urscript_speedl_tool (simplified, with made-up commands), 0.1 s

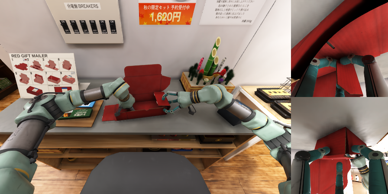R 119 423 419, -73 59 35, -66 -47 -59, 55, tips 0 -36 144, 37 22 146, -24 14 143. L -99 496 445, 8 94 34, -99 10 -5, 3, tips 0 11 130, 1 -8 131, -10 -4 133. Base. Head 0 42. Camera 498, 0 67 74, 100 0 0

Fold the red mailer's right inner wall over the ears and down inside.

right: speedl(in_tool([0.007, 0.012, 0.009, -0.02, 0.10, -0.08]), a=5)
right: rq_move(196)
right: set_thumb([0.000, -0.007, -0.017])
right: set_index([0.025, 0.012, 0.007])
right: set_middle([-0.018, 0.013, -0.007])
left: speedl(in_tool([0.000, 0.000, 0.000, 0.00, 0.00, 0.00]), a=5)
left: rq_move(255)
left: set_thumb([0.000, 0.000, 0.000])
left: set_index([0.000, 0.000, 0.000])
left: set_middle([0.000, 0.000, 0.000])
set_base([0.000, 0.000, 0.00])
set_head([0.00, 0.00])
